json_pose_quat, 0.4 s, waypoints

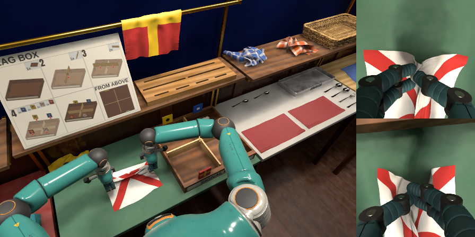R 495 -103 859, 6 0 -100, -100 3 -6, 0, tips 0 -5 145, 12 -3 145, -12 5 147. L 500 98 853, 7 -1 -100, 100 -3 7, 0, tips 0 5 146, 12 -7 146, -12 -7 147. Base. Camera -80 83 1795, 61 -35 -71, -48 -88 2
{"right": {"position": [0.495, -0.103, 0.859], "rotation": [0.021, -0.695, 0.719, -0.019], "gripper": 0.000, "thumb": [0.000, -0.005, 0.145], "index": [0.012, -0.003, 0.145], "middle": [-0.012, 0.005, 0.147]}, "left": {"position": [0.500, 0.098, 0.853], "rotation": [0.027, 0.717, 0.697, 0.021], "gripper": 0.000, "thumb": [0.000, 0.005, 0.146], "index": [0.012, -0.007, 0.146], "middle": [-0.012, -0.007, 0.147]}, "base": [0.000, 0.000, 0.000]}

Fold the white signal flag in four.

{"right": {"position": [0.466, -0.096, 0.891], "rotation": [0.006, -0.703, 0.711, 0.002], "thumb": [0.000, 0.021, 0.128], "index": [0.012, -0.022, 0.134], "middle": [-0.012, -0.019, 0.134]}, "left": {"position": [0.478, 0.104, 0.892], "rotation": [0.007, 0.711, 0.703, 0.003], "thumb": [0.000, -0.023, 0.127], "index": [0.012, 0.014, 0.135], "middle": [-0.012, 0.016, 0.134]}}
